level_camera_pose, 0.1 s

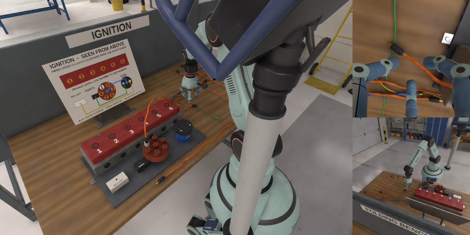R 82 686 873, 5 100 2, -91 5 -40, 43, tips 0 -30 146, 25 15 147, -25 15 147. Base. Camera 1621, 0 69 72, 100 -1 0
R521672468505600502409505460043t500500500i500500500m500500500 B500500500

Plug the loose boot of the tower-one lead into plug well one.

R524681471504600503410505456043i501500500
